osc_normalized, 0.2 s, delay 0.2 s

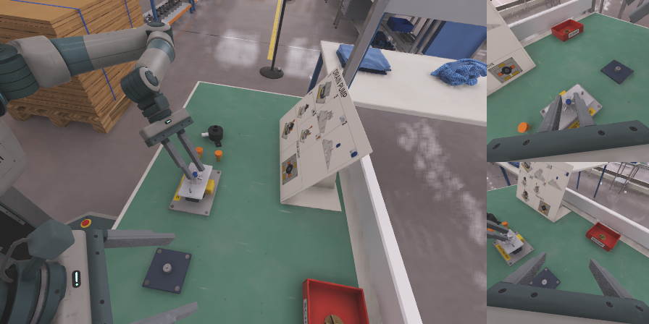R 619 -99 187, 57 42 -71, 59 -81 0, 110. L 556 183 94, 58 -35 -74, -52 -85 0, 30. Base. Camera 714 -188 590, -4 66 -75, 98 16 8

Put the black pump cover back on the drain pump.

[0.000, 0.000, 0.000, 0.000, 0.000, 0.000, -0.72, 0.001, 0.113, 0.100, 0.002, 0.020, 0.069, 0.54, 0.000, 0.000, 0.000]
